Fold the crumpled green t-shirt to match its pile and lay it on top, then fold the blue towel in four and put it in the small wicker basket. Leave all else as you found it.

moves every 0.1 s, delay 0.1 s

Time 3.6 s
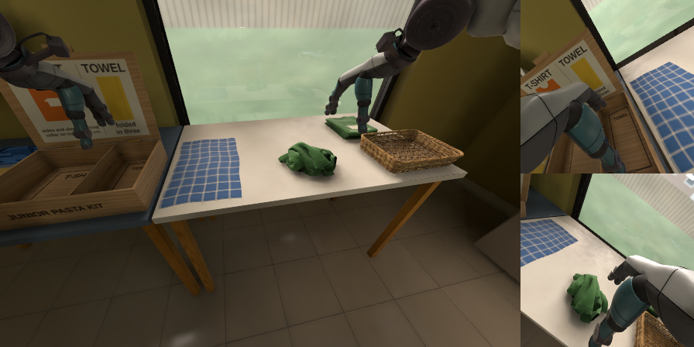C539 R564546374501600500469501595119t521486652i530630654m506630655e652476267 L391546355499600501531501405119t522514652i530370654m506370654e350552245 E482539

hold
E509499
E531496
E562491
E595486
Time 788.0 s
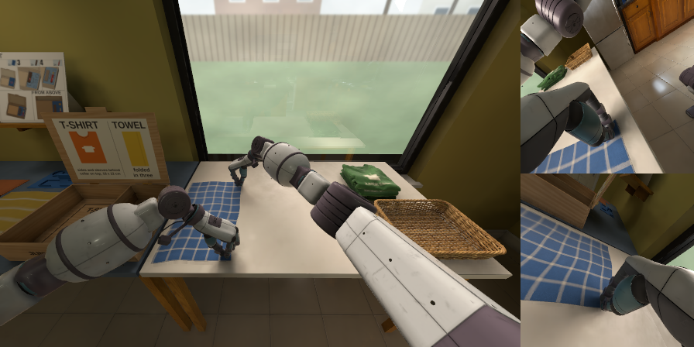C535 R473637427497600501405497532000t521551654i530564655m506563654e550577322 L471636331504600500400504498000t521454654i529439654m506439655e357597263 E500535

Rt504528488i499480491 Lt500491499
Lt500491499
Ri499482492 Lt501490497i500505499m500502499
Lt502481493i500512496m501505497
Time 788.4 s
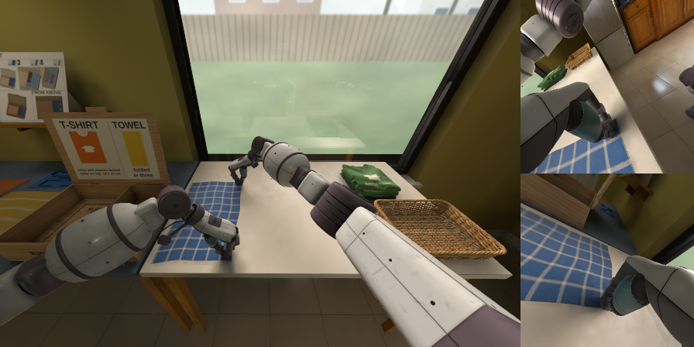C535 R473637427497600501405497532000t518551654i526561654m506561653e550577322 L471636331504600500400504498000t521452655i530438655m506439655e357597263 E500535

Lt503472488i499518492m501508495
Rt506529488 Lt503471488i498519492m501508496
hold
hold
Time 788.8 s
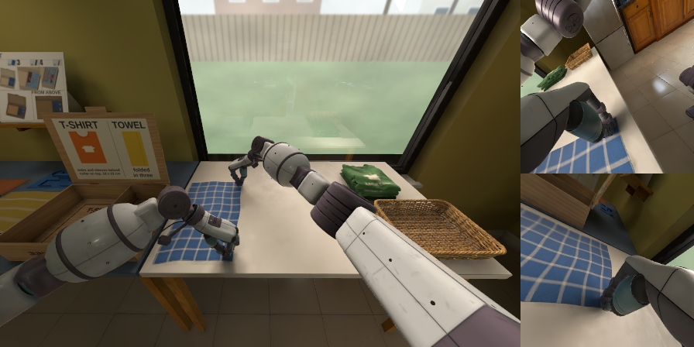C535 R473637427497600501405497532000t519551654i529560654m506561653e550577322 L471636331504600500400504498000t521448653i532438655m506441654e357597263 E500535

hold
hold
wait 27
R504497500500500502500 L504499500500500502500
R507493500501500504500 L508495500500500504500
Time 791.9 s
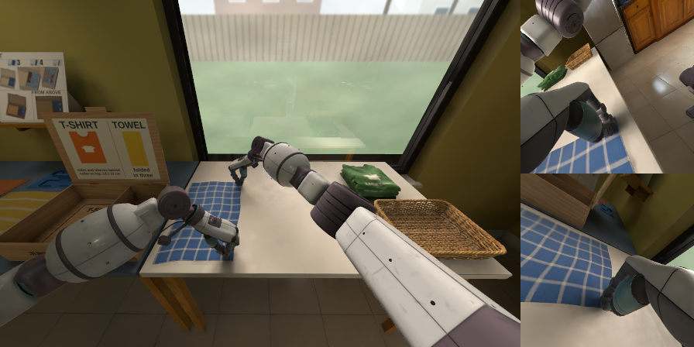C535 R473637427497600501405497532000t519551654i529560654m506561653e550577322 L471636331503600500400503498000t521448653i533441654m506441654e358597263 E500535

R510492500502501505500 L510492500500500505500
R509492499502501505500e521504499 L509491499500500505500
R509492499501500505500e518503498 L508491500500500505500
R507491500501500504500t502500500i501505501m500504502 L507492500500500504500
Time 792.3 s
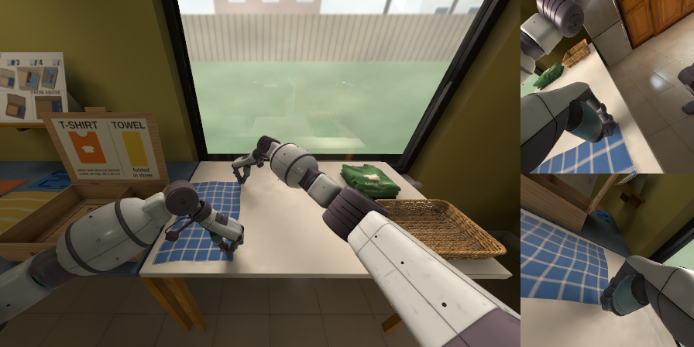C535 R477633427489599504406489533000t519551654i529560654m506561653e560580321 L474633330495600500400495498000t521448653i533441654m506441654e361597269 E500535

R504496500501501503500t502499499m499504501 L505495500500500503500t501500500i496495501m500494501
Rm499504501 Lt500501500i497494501m499494501
R500500500500500500500t501500499
Rt501504499i500498499m500499500
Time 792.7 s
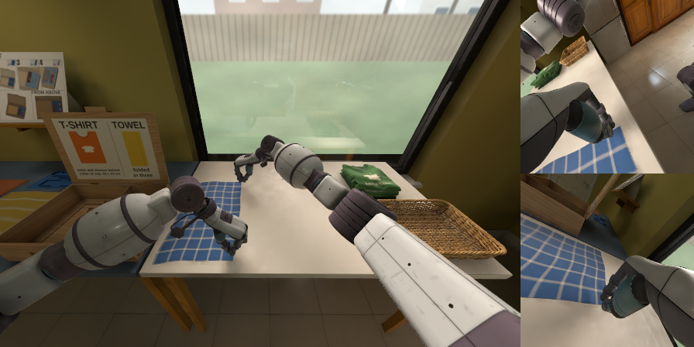C535 R478632427487599505407486533000t520550653i530565655m505565654e562581320 L476631330493600500400493498000t519451654i530438655m506437655e363596271 E500535

Rt502513496i500492497m501496498 Lt501498499
Rt503521492i499486494m501493497
Rt502513496i500492497m501496498
Rt501504499i500497499m500499500
Rt501500500i499500500m500501500 Lt501497499i501497500
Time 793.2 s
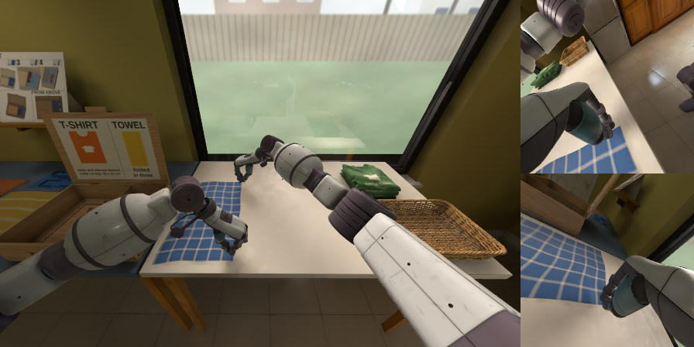C535 R478632427487599505407486533000t520552652i531565655m506564654e562581320 L476631330493600500400493498000t519451653i531439654m505436654e363596271 E500535

Rt501500500i499500500 Li501497500m500501499
hold
Rt501501499m500499500 Lt502496499
Li500497500
Li500497500
Li500496500
Li501496500
Lt501497499i501496500m501500500
Li501496500
Li500496500
Lt501496499i500496500
Li500496500
Rt501502500 Li501496500
Li501496500
Ri500498499 Li501496500
Lt501497499i501496500
Li500496500
Li500496500
Li500496500
Lt501496499i501496500m500501500
Li501496500
Li501496500
Lt501497499i501496500
Li500496500
Li500496500
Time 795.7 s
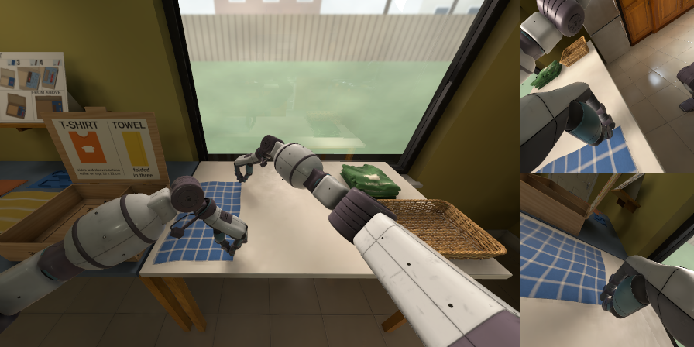C535 R478632427487599505407486533000t520552652i531565655m506564654e562581320 L476631330493600500400493498000t519451653i531439654m506437654e363596271 E500535

Li500496500
Li501496500
Li501496500
Li501496500
Li501496500
Li500496500
Li500496500
Li500496500
Li501496500
Li501496500
Li501496500
Li500496500
Li500496500
Li500496500
Li501496500
Li501496500
Li501496500
Li501496500
Li500496500
Li500496500
Li500496500
Li501496500
Li501496500
Rt501501500i500499500m500501500 Lt501498499i502494501m500499500
R498500500500499499500t501491501i501508501m500508500 L499500500500500499500t501507500i502487501m500492500
R496500500t501483500i501516501m500524503 L497500500t501519501i502475502m499476504
R494499500499498498500t501477500i500523500m500524500 L496500501500500498500t501524500i500473500m500475501
R493500500499498498500t500480500i499519499 L496500501i499481499m500483499
R492499500499497498500t500488500 L495500501500501498500i498491499m500493498
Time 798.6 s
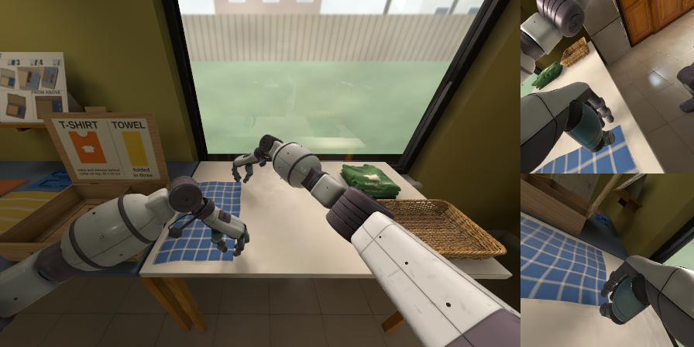C535 R476632427489599504406488532023t521538653i532579655m505583656e560580321 L475631330494600500400494498028t520466653i533418656m506417657e362596270 E500535

R493501499499497497500i499504500 L495500501500501498500t501503500m500498499
R492500500499498497500 L495500501500500498500
R491500500500498498500t501500500i499500500 L494500501500500498500t501499501i499500500
R491499500500498498500 L494500501500501498500
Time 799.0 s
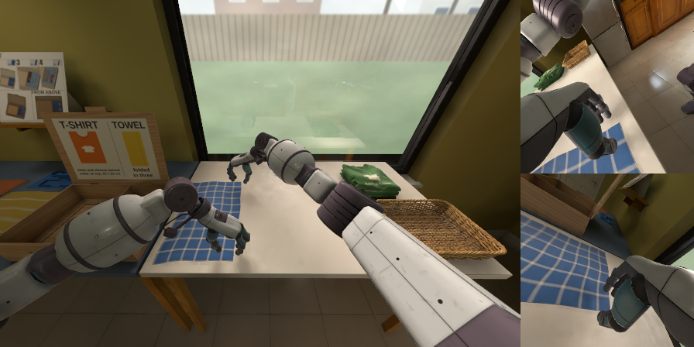C535 R473632427492600502404492528044t521526653i531590655m505589654e554577322 L473631331497600500400497498045t520475653i531409655m506410655e360596268 E500535

R491500500499498497500 L494500501i499501499
R492501500499498497500 L494501501500500498500
R491502500499497497500 L494502501i500501500
R491503500 L494503500500500498500
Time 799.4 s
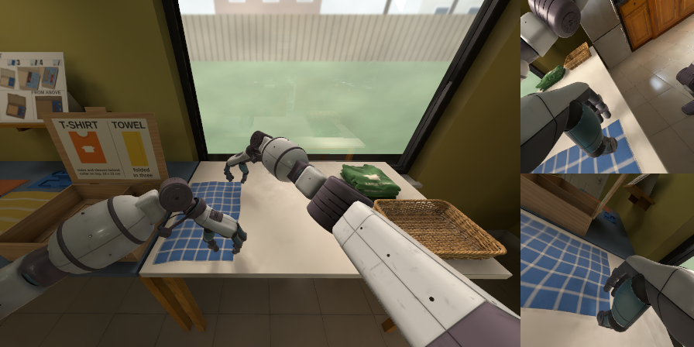C535 R469632426496600501403496525043t522526653i530590654m505589654e544572323 L470632331500600500400500499043t521474653i530410654m506410654e358595265 E500535

R490503500500498498500e484489502 L494503500
R493504499500498498500e487490502 L495503500500500499500e496497497
R495501500500499498500e490492501 L498502501e497496498
hold
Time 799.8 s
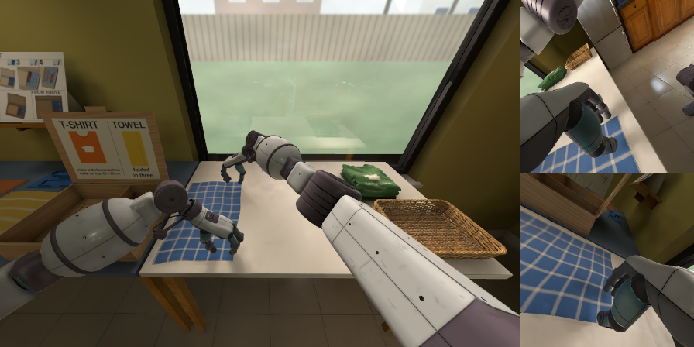C535 R466633426499600500402499522043t522526653i530590654m505589654e539568323 L468633331502600500400502499043t521474653i530410655m506410654e356594263 E500535

hold
L500500500
hold
R499501500 L500501500
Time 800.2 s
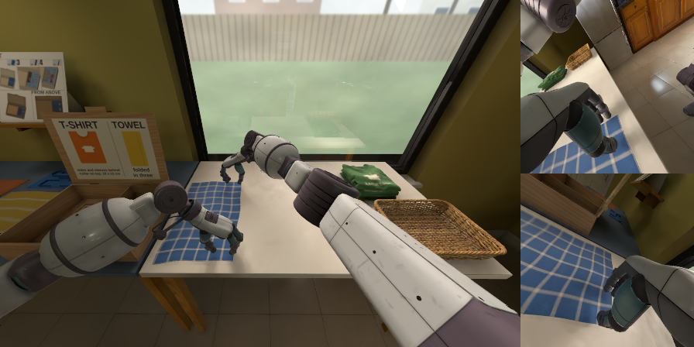C535 R466633426499600500402499522043t522526653i530590654m505589654e538568323 L468633332502600500400502499043t521474653i530410655m506410654e356594263 E500535

R499504500 L500503500
R500507500 L500506500
R500508500e499499500 L500507500
R500507500e499498500 L500507500
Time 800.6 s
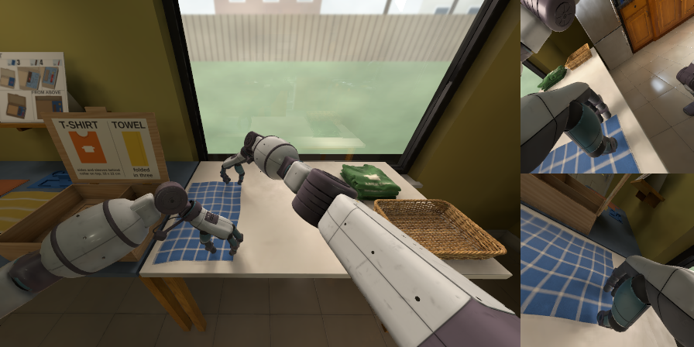C535 R466635426499600500402499522043t522526653i530590654m505589654e537568323 L468635332502600500400502499043t521474653i530410655m506410654e356595263 E500535

R501506500e498498500 L500507500
R500505500e497499500 L500506500
R500503500
Lt500499500
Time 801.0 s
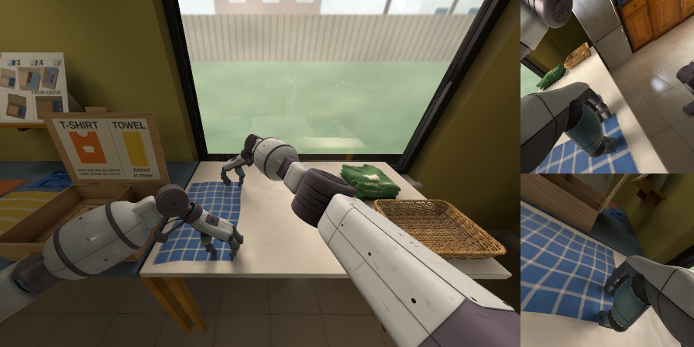C535 R466638427499600500402499522043t521526653i530590654m505589654e536568324 L468636332502600501400502499043t521474653i530410655m506410654e357596263 E500535

Rt500500501 L500504500
Lt501499500
Rt500501500i500498500m500497500 Lt501497500i500504500m500503500
Rt500505500i500495500m500495500 Lt501495500i500506500m500505500
L500504500t501495500i500506500m500505500
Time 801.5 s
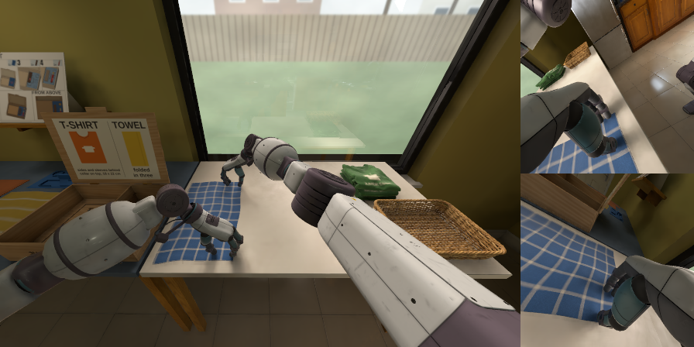C535 R466637427500600500402500522041t521527653i530589654m506588654e536567324 L468636332501600501400501499041t521474653i530412655m506412654e357595263 E500535

Ri500495500m500495500 Lt501495500i500506500m500505500
Rt500504500i500495500m500495500 Lt500495500i500506500m500505500
Rt500504500i500495500m500495500 Lt500495500i500506500m500505500
Rt500505500i500495500m500495500 Lt500495500i500506500m500505500
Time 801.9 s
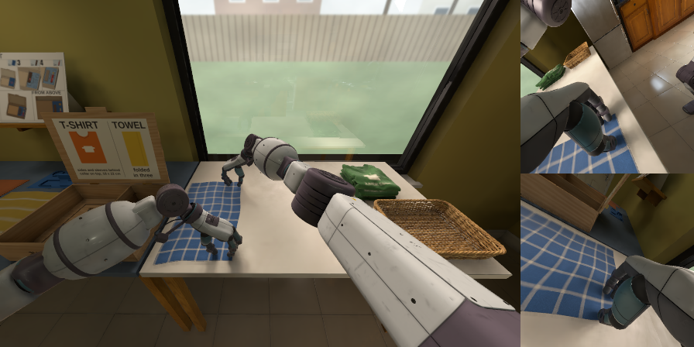C535 R466637427500600500402500522032t521530653i530583655m506583654e536567324 L468636332501600501400501499032t521470653i530419655m506417654e357595263 E500535

Rt500505500i500495500m500495500 Lt501494500i500506500m500505500
Rt500505500i500495500m500495500 Lt501494500i500507500m500505500
Rt500505500i500495500m500495500 Lt501494500i500507500m500505500
Rt500505500i500495500m500495500 Lt500494500i500507500m500505500
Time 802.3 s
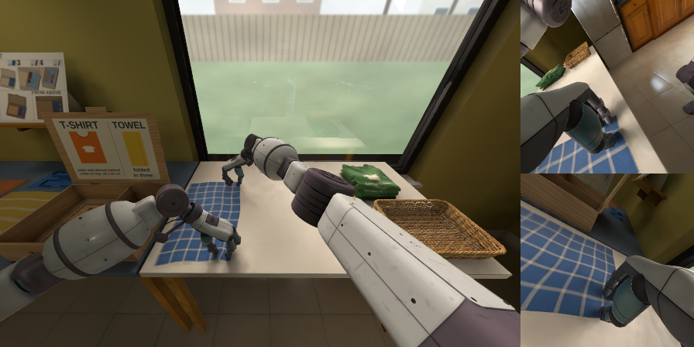C535 R466637427500600500402500522020t521536653i530577655m506576654e536567324 L468636332501600501400501499019t521465654i530427655m506424655e356595263 E500535

Rt500505500i500495500m500495500 Lt500493500i500508499m500505500
Rt500506500i500495500m500495500 Lt500493499i500508499m500505500
Rt500506500i500495500m500495500 Lt500493500i500507499m500505500
Rt500506500i500495500m500495500 Lt501494500m500505500
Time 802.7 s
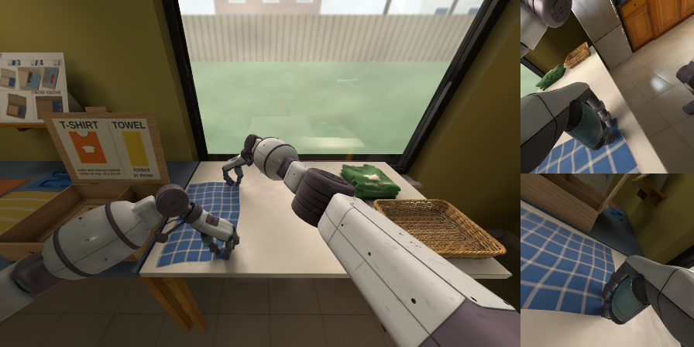C535 R466637427500600500402500522008t521541654i530571655m506570655e536567324 L468636332502600501400502499005t521458653i530436655m506430655e356595263 E500535

Rt500506500i500494500m500495500 Lt501495500i500503499m500505500
Rt500506500i500494500m500495500 Lt501493500m500505500
Rt500506500i500494500m500495500 Lt501493500m500505500
Rt500506500i500495499 Lt500493500
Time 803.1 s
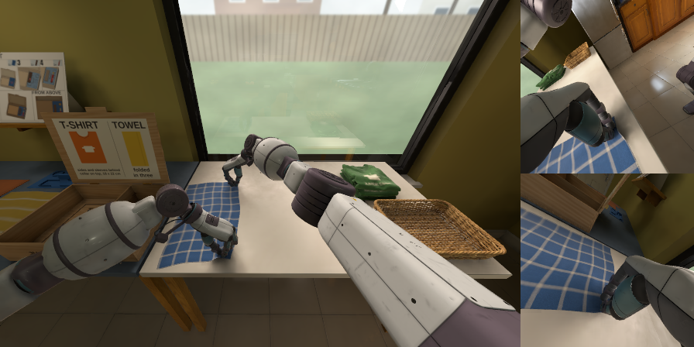C535 R466637427500600500402500522000t521548654i530565655m506564655e536567324 L468636332502600501400502499000t521453654i530438654m506436655e356595263 E500535

Rt500507500 Lt500492499
Rt501510497i500493498m500497499 Lt501488496i499506498m500503498
Rt502520493i499486495m501494497 Lt503479492i499513495m500507496
Rt504529487i498480491m501491495 Lt504472488i498519492m501510495
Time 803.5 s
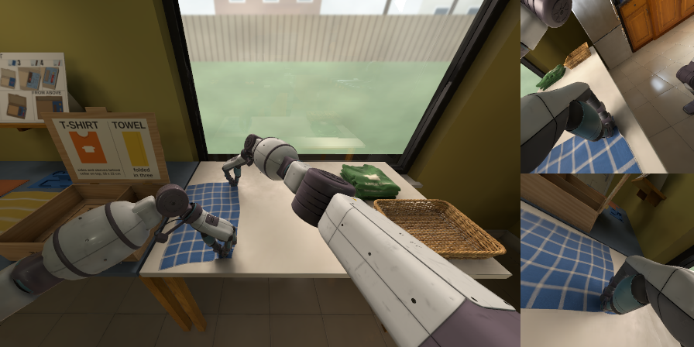C535 R466637427500600500402499522000t521550655i530563655m505561655e537567324 L468636332502600501400502499000t520449654i530437655m506438655e356595263 E500535

Rt504529488
Lm501508496
Rt503526489i495482492 Li494513494
hold
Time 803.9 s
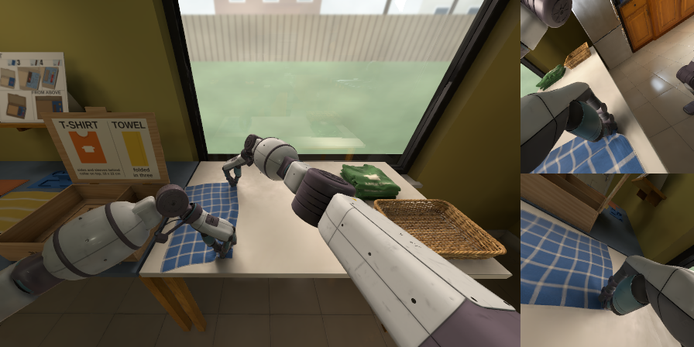C535 R466637427499600500402499522000t521554653i534561654m505559654e537567324 L468636332502600501400502499000t520446653i535443653m506440654e356596263 E500535

hold
Li498516493
hold
hold
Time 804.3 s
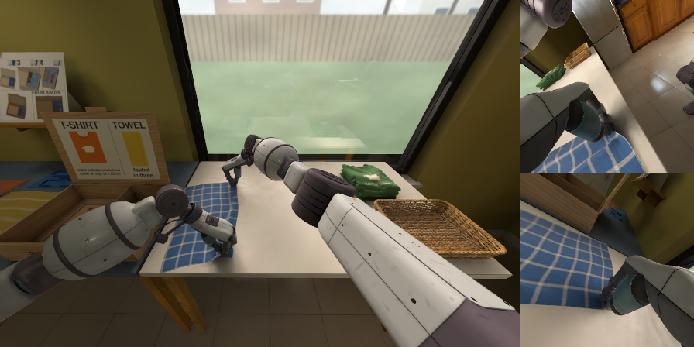C535 R466637426499600500402499522000t520554653i532562655m505559654e537568324 L468636332502600501400502499000t518445652i532441654m505439655e356596263 E500535

hold
Li495513494
R500500501t504523490i497483493m501494497
R500494501t503507496i498495497m500507501 Li495512494
R499490500500500499500t501483501i497517501m498526504e505491503 Li494509495
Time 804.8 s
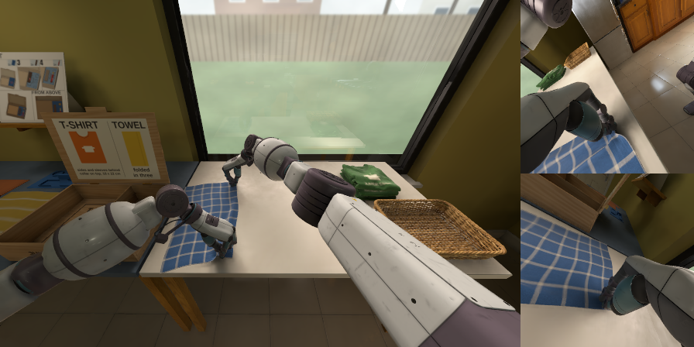C535 R466637426499600500402499522000t520554653i534561655m505559654e537567324 L468636332502600501400502499000t519444652i535445652m505439655e356596263 E500535

R498490499500501499500t501469501i496530502m500530501e507490504 Li495511494
R496494498500501499500i498528501m500521500e505494502 Li500514494
R495498498499502499500t500481500i498518499m502512498e503498501
R493498498i498509499m501506499e503497501
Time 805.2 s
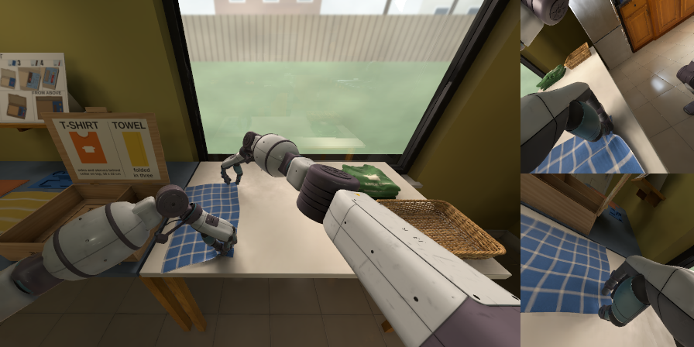C535 R464634426501600500403501523040t522527654i531587656m505588655e539564325 L468637332502600501400502499000t514444652i526441653m504437655e356596263 E500535

R493500498500502500500e503498502
R494500498500502500500i500502500e502499501
R494501497m500501500e501501500
R495502497499501499500
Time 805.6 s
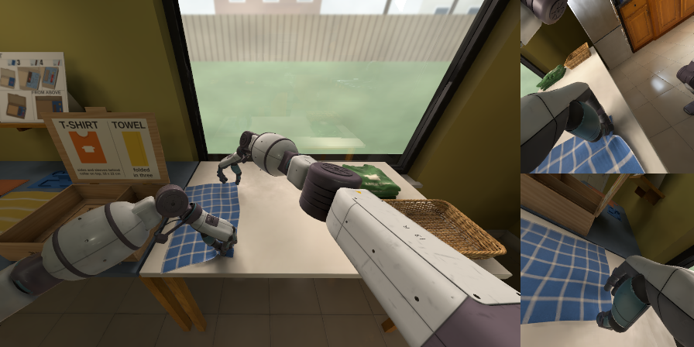C535 R462633425502600500403502526050t521523653i530593655m506593654e540564325 L468636332502600501400502499000t515444652i527442653m504437655e356596263 E500535

R495502498
R495501498500501500500
R496503497500502500500
R497503498
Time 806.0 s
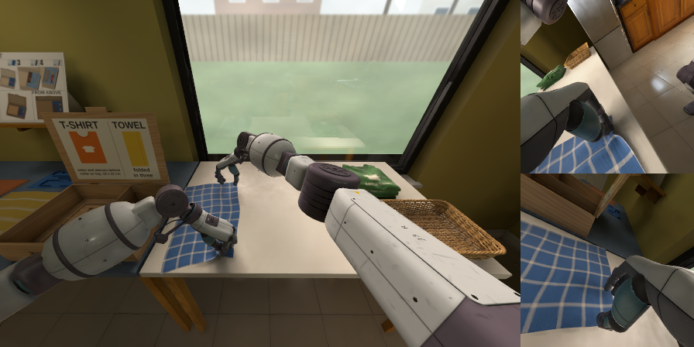C535 R460634424503600499404503527050t521523653i530593655m506593654e541564325 L468636332502600501400502499000t515444652i527442653m504437655e357596263 E500535

hold
hold
hold
hold
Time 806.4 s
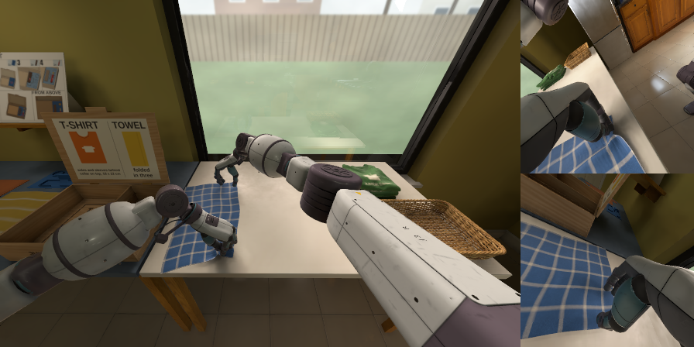C535 R459634423503600499404503528050t521523653i530593655m506593654e540564325 L468636332502600501400502499000t515444652i527442653m504437655e356596263 E500535

R500502500
R499503500
R499505500
R499506500
R500507500
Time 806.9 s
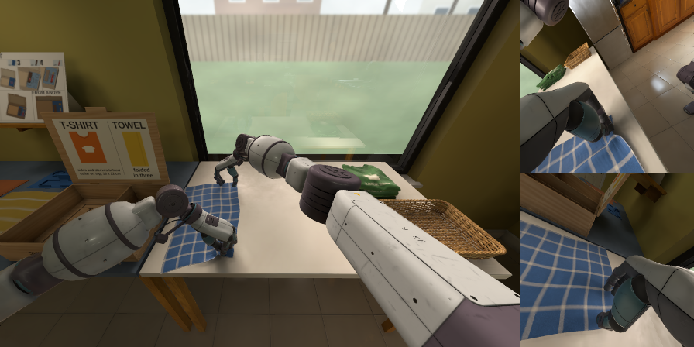C535 R459636423503600499404503528050t521523653i530593655m506593654e540565324 L468636332502600501400502499000t515444652i527442653m504437655e356596263 E500535

R500506501501500501500
R500505501
R501504500
R500503500
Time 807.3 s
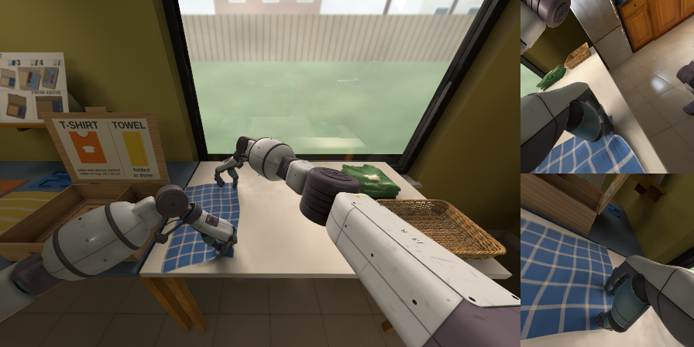C535 R459638423502600500404501528050t521523653i530593655m506593654e540567324 L468636332502600501400502499000t515444652i527442653m504437655e356596263 E500535

R500503500
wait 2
Rt500504500i500497500m500497500
Rt500508500i500493500m500493500
R500504500t500510500i500490500m500490500
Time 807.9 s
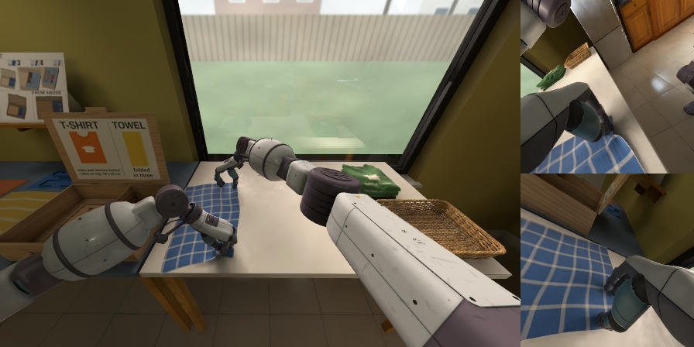C535 R459638423501600500404501528049t521523653i530593655m506593654e541567324 L468636332502600501400502499000t515444652i527442653m504437655e356596263 E500535

Rt500505500i500495500m500495500
R501504500499500500500t500504500i500495500m500495500
Rt500503499m500499500
R500504500500500500500t501513497i500491498m500496499
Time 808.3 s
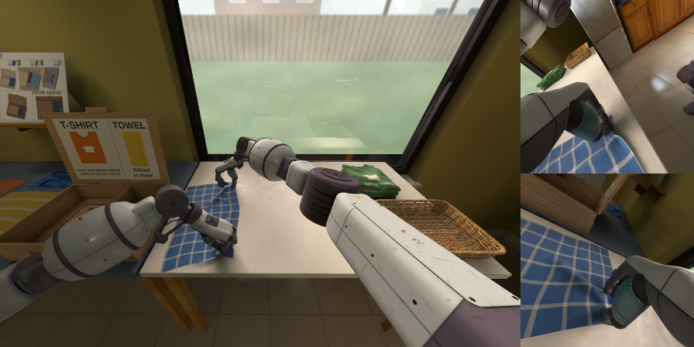C535 R459638423501600500404501528032t521531653i530584655m506584654e540567324 L468636332502600501400502499000t515444652i527442653m504437655e356596263 E500535

Rt502522494i500486496m500493498
Rt502517495
Rt501508498i500494499
Rt500497502i500501501m500499501
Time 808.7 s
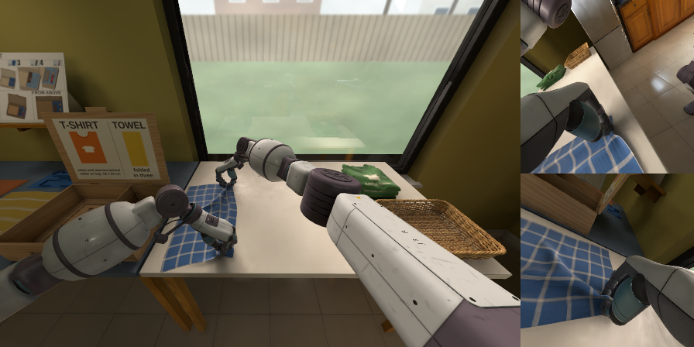C535 R459638423501600500404501528005t523549649i530572651m506577652e541567324 L468636332502600501400502499000t515444652i527442653m504437655e356596263 E500535

Rt499493503i500504502m500501501
Rt499493503
Rt499495502m500501501
Rt499495501i500503501
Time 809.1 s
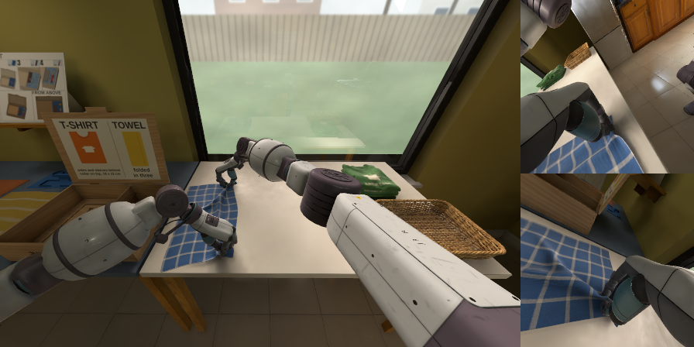C535 R459638423501600500404501528009t522545651i530573653m506576653e541567324 L468636332502600501400502499000t515444652i527442653m504437655e356596263 E500535

Rt499496501i500502501m500500501
Rt500496501i500502501
Rt500496501
Ri500502501
Rt500502500i500499500m500499500
Rt501511497i500493498m500496499
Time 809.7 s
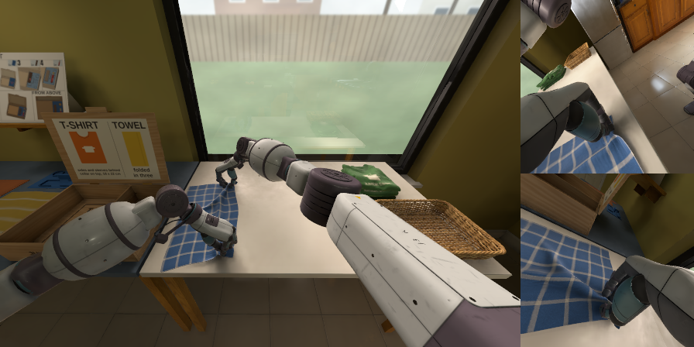C535 R459638423501600500404501528015t522541652i530575654m506576654e541567324 L468636332502600501400502499000t515444652i527442653m504437655e356596263 E500535

Rt502520494i500488496m500494498
Rt502520493i500487496m500493498
hold
Rt501514495i499490497m500496499
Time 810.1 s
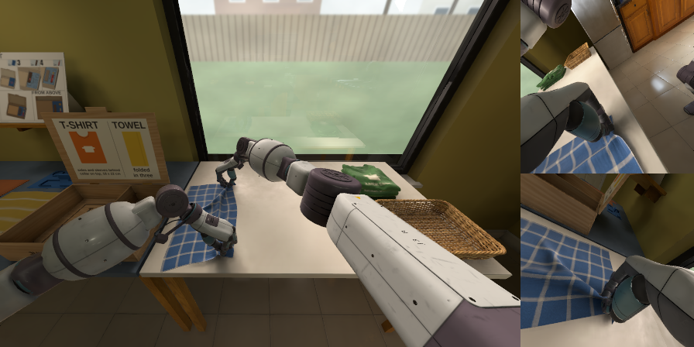C535 R459638423501600500404501528000t523551650i530569652m506569652e541567324 L468636332502600501400502499000t515444652i527443653m504437655e356596263 E500535

Rm500497499
Rt502515495i499489496m500497499
Ri500488496m500497500
Ri500487496
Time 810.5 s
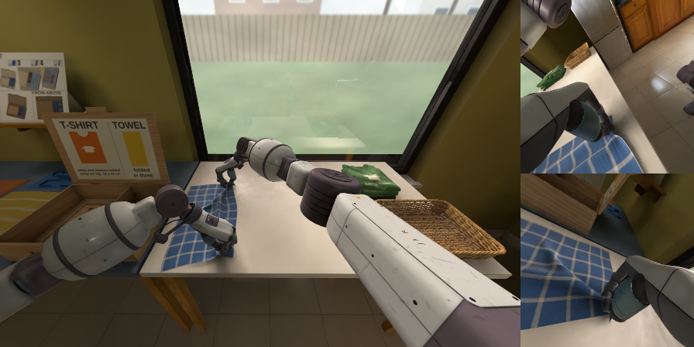C535 R459638423501600500404501528000t522552650i529570653m506567652e541567324 L468636332502600501400502499000t515444652i527443653m504437655e356596263 E500535

Rt502516494m500497499
Ri500486495m500496499
R501502501t502517493 L500503500
R501499501500500501500i499486495 L501500500499500501500
R503495500500500502500t502518493 L502496500
R506490500501500502500i499485494 L504492501499500502500
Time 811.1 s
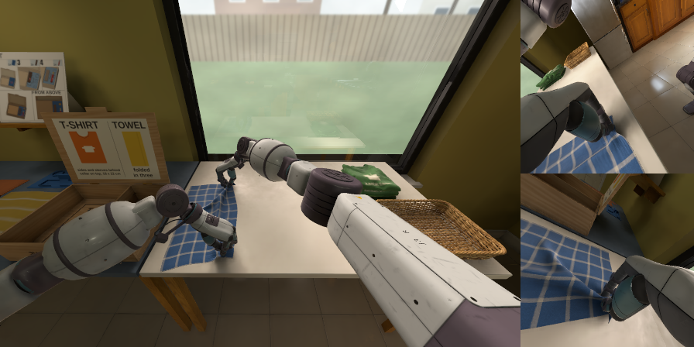C535 R459637423500600500404500528000t522552651i529569654m506565652e543567324 L468636331502600500400502499000t514444652i527443653m504436656e357595263 E500535

R509488501501501503500m501497499 L505490501500500504500
R511490501501500504500 L508491501500500504500
R516494502501500505500m501496498 L510494501500500504500
R520496503501500506500 L515495502500500504500
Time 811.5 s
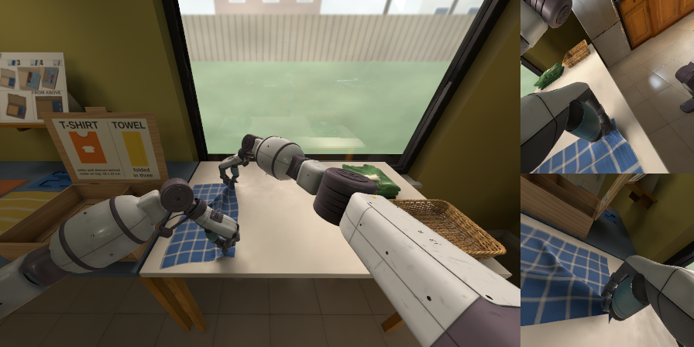C535 R464633423494600502404494528000t523552651i530569654m506565652e552568325 L471632332496600500400496499000t514444652i527443653m504436656e360595268 E500535

R526496504502500506500 L520495502500500504500t506504502i503493502m501499499
R532496504502500506500e534506497 L524496503500500505500t506505501i504492502m501498499
R532498504501500505500e530505496 L523497503500500505500t505505501i504493502
R527500504501500504500t502519492e521506496 L520498503500500503500m500499500
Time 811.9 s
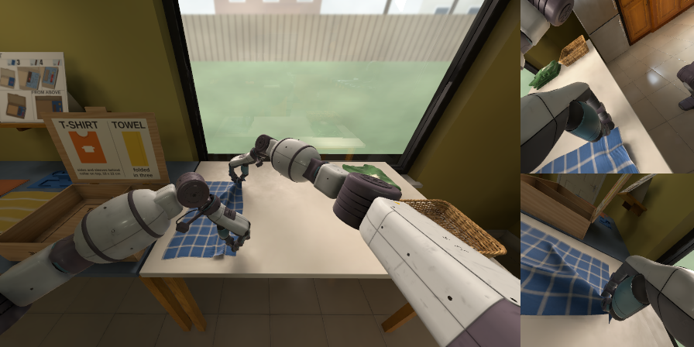C535 R476631425486599505405485528000t523552651i530569654m506565652e566571323 L480630333489599500401489499000t517444651i531439654m505434655e368596277 E500535

R517501502500500503500e513505497 L513500502500500502500t503504501i501496502
R507499501 L505500501t502501500i501499500m500501500
hold
Lt502491497i500506497m501504498
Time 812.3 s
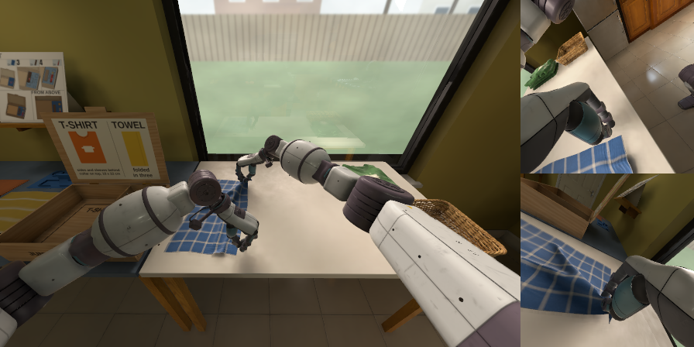C535 R480631426483599505406483528000t523552651i530569654m506565652e569572322 L483630334487599500401487499000t519448652i532435655m505434656e371597280 E500535

Lt502487495i499509496m501505497
Lt501495498i499504499m501503498
L498500500500500499500t501499499i499500500m500500499
L494499501t500514502i501489502m499487502
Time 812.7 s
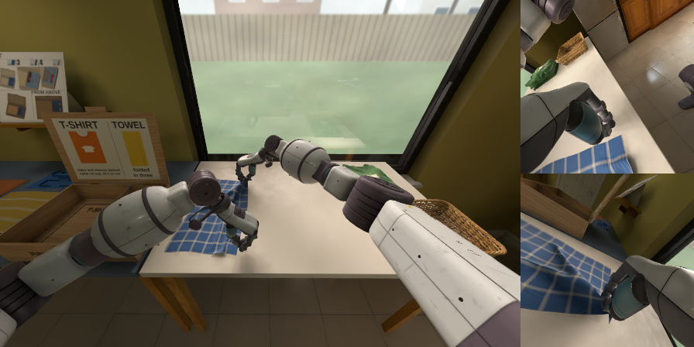C535 R480631426484599505406483528000t523552651i530569654m506565652e569572322 L483630334488599500401488499000t519446651i532436655m505435654e370597280 E500535

L491499502500500498500t501527502i501472502m499474501
L490500503t501532502i501471502m500471501
L490500503500499498500t500526500i500481500m501480499
L491500502500499498500t500514499i498488498m501489499
